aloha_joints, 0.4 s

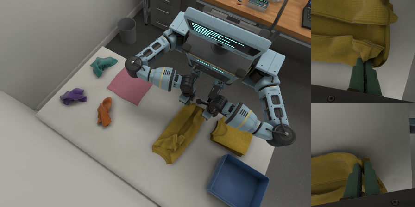R joints 111 24 -91 132 -101 80 24, 316 -17 866, 0 21 -98, -99 10 3, 6. L joints 113 40 -92 136 84 -82 0, 332 107 865, -4 -13 -99, -99 10 2, 2. Torso joints 377. Base. Camera 830 57 1898, -35 -22 -91, -53 84 1
[1.975, 0.698, -1.601, 2.373, 1.466, -1.425, 0.005, 0.02, 1.945, 0.425, -1.587, 2.306, -1.771, 1.398, 0.419, 0.06, 0.377, 0.000, 0.000, 0.000]

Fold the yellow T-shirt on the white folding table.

[2.034, 0.685, -1.534, 2.287, 1.601, -1.471, -0.070, 0.00, 1.997, 0.445, -1.508, 2.236, -1.637, 1.426, 0.325, 0.06, 0.377, 0.000, 0.000, 0.000]
